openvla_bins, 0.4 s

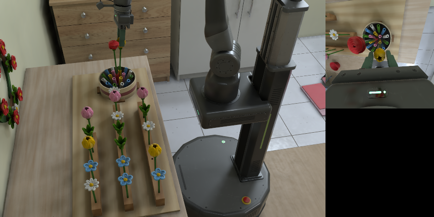R -172 -276 1464, -10 86 50, -27 -51 82, 38. Base. Camera 1030, 0 -72 -69

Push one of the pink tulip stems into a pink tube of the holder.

128 122 125 128 128 128 101 128 128 128
